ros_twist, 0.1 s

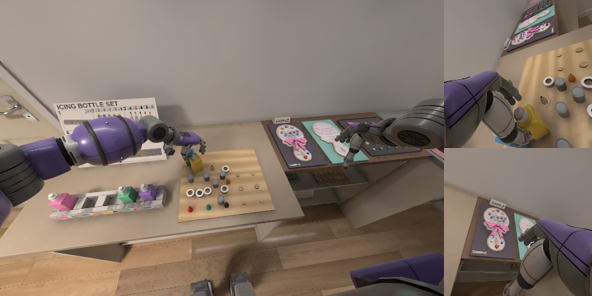R 332 -450 1062, 0 0 -100, 88 -48 0, 96, tips 15 -12 123, 21 106 124, 4 106 125, -13 107 122. L 493 43 937, -1 0 -100, -52 85 0, 58, tips 15 -10 125, 24 -83 126, 6 -83 126, -10 -40 66. Base. Camera 84 -12 1430, 65 -10 -75, -15 -99 0

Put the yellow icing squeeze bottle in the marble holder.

right_twist: {linear: {x: 0.000, y: 0.000, z: 0.000}, angular: {x: 0.00, y: 0.00, z: 0.00}}
right_gripper: {position: 0.096}
right_thumb: {thumb_x: 0.000, thumb_y: 0.000, thumb_z: 0.000}
right_index: {index_x: 0.000, index_y: 0.000, index_z: 0.000}
right_middle: {middle_x: 0.000, middle_y: 0.000, middle_z: 0.000}
right_ring: {ring_x: 0.000, ring_y: 0.000, ring_z: 0.000}
left_twist: {linear: {x: 0.000, y: 0.001, z: -0.087}, angular: {x: 0.00, y: 0.00, z: 0.00}}
left_gripper: {position: 0.058}
left_thumb: {thumb_x: 0.000, thumb_y: 0.000, thumb_z: 0.000}
left_index: {index_x: 0.000, index_y: 0.000, index_z: 0.000}
left_middle: {middle_x: 0.000, middle_y: 0.000, middle_z: 0.000}
left_ring: {ring_x: 0.000, ring_y: 0.000, ring_z: 0.000}
cmd_vel: {linear: {x: 0.000, y: 0.000}, angular: {z: 0.00}}
